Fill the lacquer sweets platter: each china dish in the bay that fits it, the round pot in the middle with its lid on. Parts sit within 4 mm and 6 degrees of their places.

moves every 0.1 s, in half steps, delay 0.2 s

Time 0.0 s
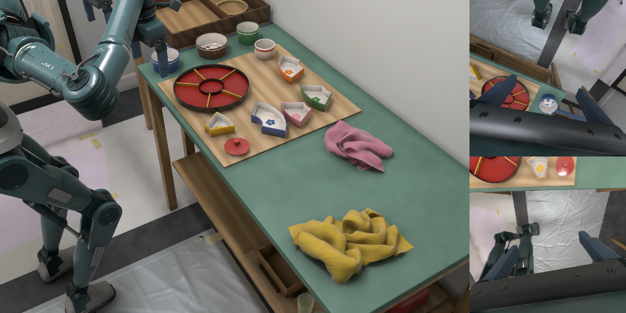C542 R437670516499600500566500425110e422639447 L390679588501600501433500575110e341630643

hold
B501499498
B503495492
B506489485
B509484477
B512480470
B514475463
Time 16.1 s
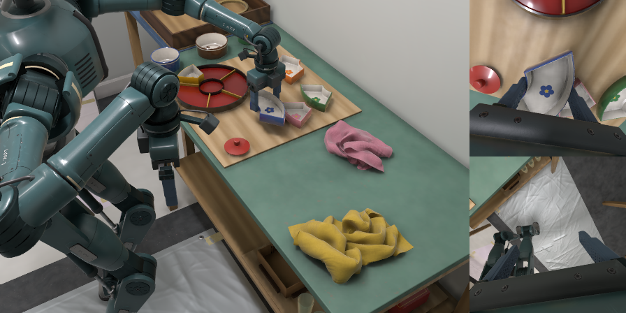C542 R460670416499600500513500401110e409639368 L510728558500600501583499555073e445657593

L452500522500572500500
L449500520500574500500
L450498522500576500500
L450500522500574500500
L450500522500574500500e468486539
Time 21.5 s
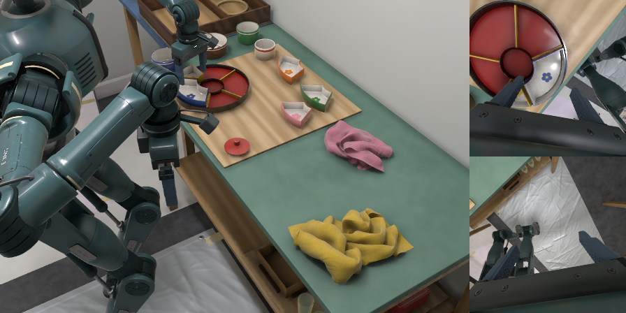C542 R460670416499600500513500401110e409639368 L454721582500600500435500424087e401648631

B508499484
B517497467
B526495451
B532493440
B535492434
B535492434
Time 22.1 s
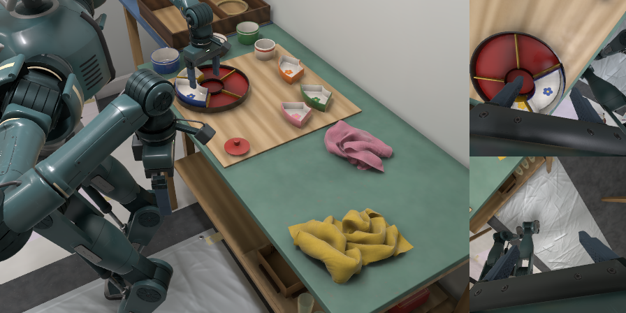C542 R458670407499600500502500400110e401639363 L472721572500600500427500431087e429648625

B532493438
B526495448
B519497463
B510498480
hold
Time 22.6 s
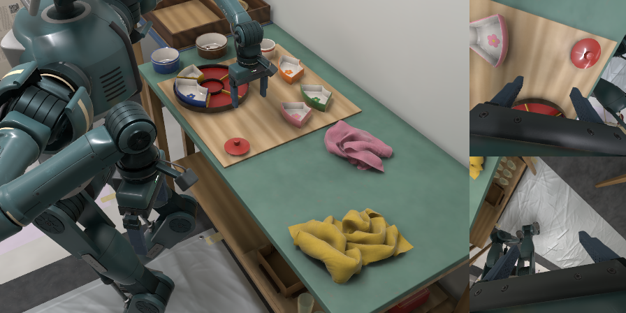C542 R453670387499600501480500402110e388639358 L503721546500600501414500449087e470648608

hold
hold
hold
hold
hold
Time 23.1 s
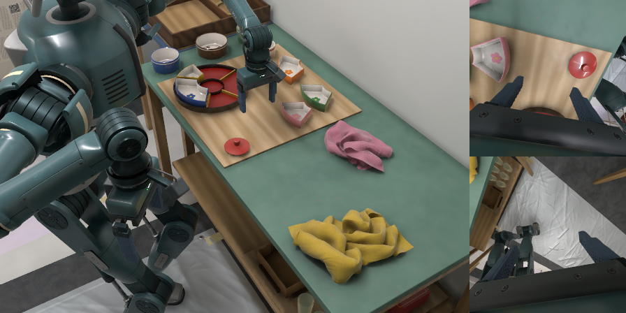C542 R452670386499600500478500403110e387639358 L505721543500600500413500451087e472648607

hold
L510500506500500500503
L524500513
L543500523
L561500532
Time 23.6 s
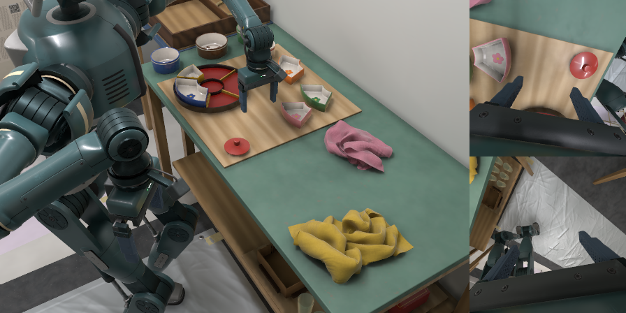C542 R452670386499600500478500403110e387639358 L508721545500600500413500451090e472647607

L578500541
L587502547
L587512547
L578522543
L559534533
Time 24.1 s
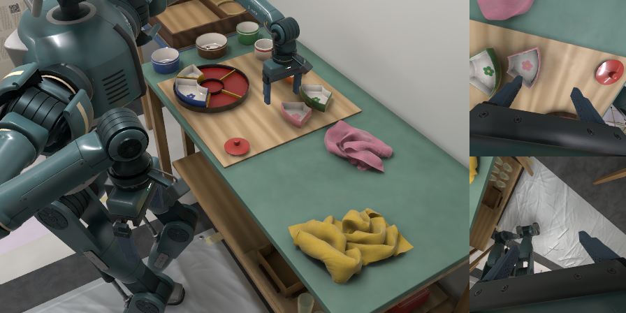C542 R452670386499600500478500403110e387639358 L530723557499600500413500451090e475648604

L540540521500500498500
L521538511
L507528504
L500516500
hold
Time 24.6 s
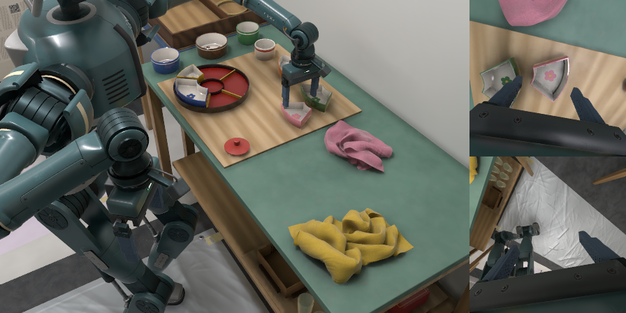C542 R452670386499600500478500403110e387639358 L537731561500600500413500451090e479652600

hold
hold
L496508501
L492516502500502500500
L492528502
L494536499e503508495
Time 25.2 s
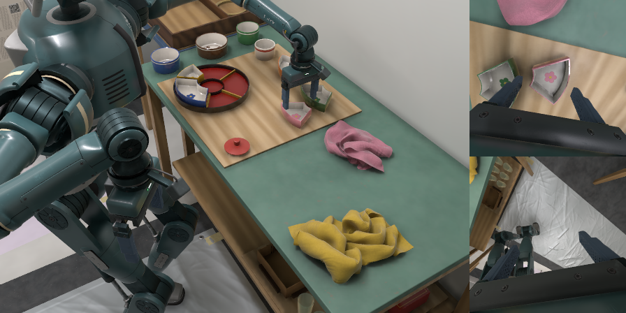C542 R452670386499600500478500403110e387639358 L537733561500600500412500452090e479652601

L498536499e506506492
L500530500
L500520500
L500510500
L500504500
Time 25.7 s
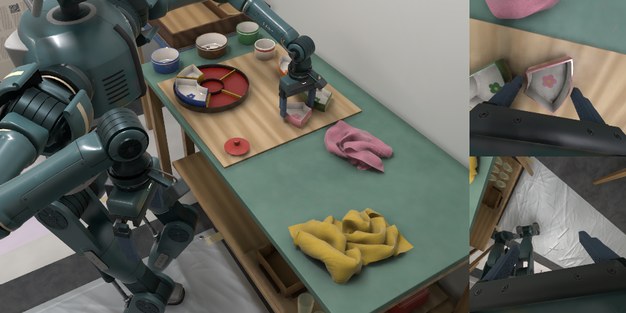C542 R452670386499600500478500403110e387639358 L536741561500600500412500452090e480655599

hold
hold
L500500500500500500472
hold
hold
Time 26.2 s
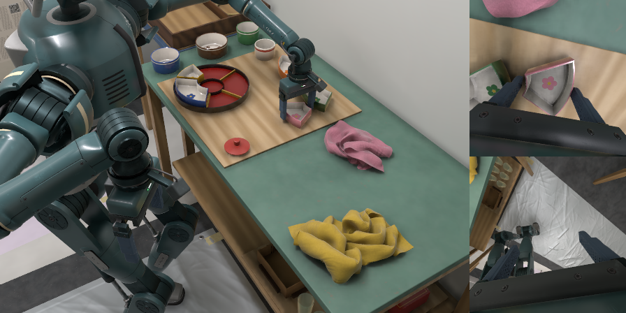C542 R452670386499600500478500403110e387639358 L536742561500600500412500452087e480655599

hold
hold
hold
L500482500
L498464500
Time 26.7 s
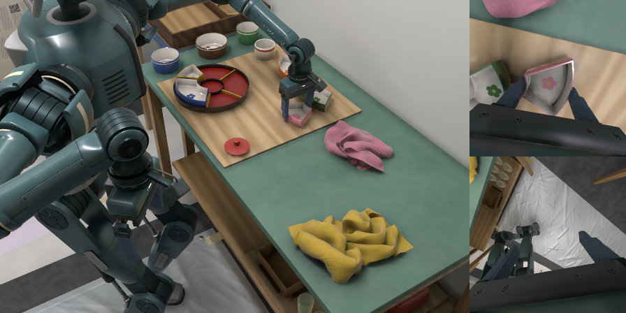C542 R452670386499600500478500403110e387639358 L536742561500600500412500452075e480655599

L496446501500498500500
L490436502500492500500
L471446509500478500500
L450464516500464500500
L428482524500448500500
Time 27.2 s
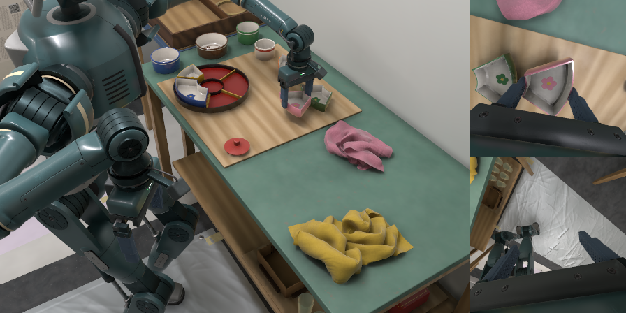C542 R452670385499600500478500403110e387639358 L533729562500600500416501445075e476650604

L412494529500436502500
L402500530499430502500
L400500530499428502500
L400498530500428502500
L400500530500428502500
